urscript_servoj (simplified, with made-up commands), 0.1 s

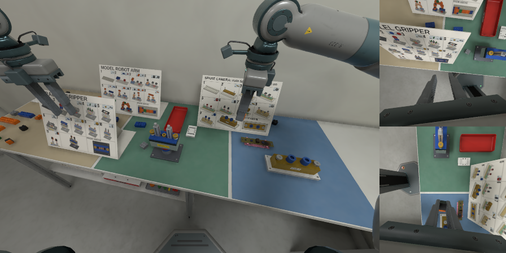R joints 105 41 -81 120 -71 101 12, 486 -173 303, 0 -1 -100, 94 -34 1, 20. L joints 114 70 -92 110 -75 106 -135, 500 440 307, 0 0 -100, 5 -100 0, 38. Torso joints 724. Base. Head 0 46. Camera 136 2 608, 69 0 -72, 0 -100 0
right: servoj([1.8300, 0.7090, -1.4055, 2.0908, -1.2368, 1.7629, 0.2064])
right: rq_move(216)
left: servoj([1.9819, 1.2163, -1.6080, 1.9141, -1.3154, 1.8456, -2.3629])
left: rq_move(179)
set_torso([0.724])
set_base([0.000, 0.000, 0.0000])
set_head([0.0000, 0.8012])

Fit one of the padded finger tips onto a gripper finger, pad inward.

right: servoj([1.8482, 0.6559, -1.3887, 2.0758, -1.2087, 1.7625, 0.1303])
right: rq_move(254)
set_base([0.000, 0.000, 0.0003])
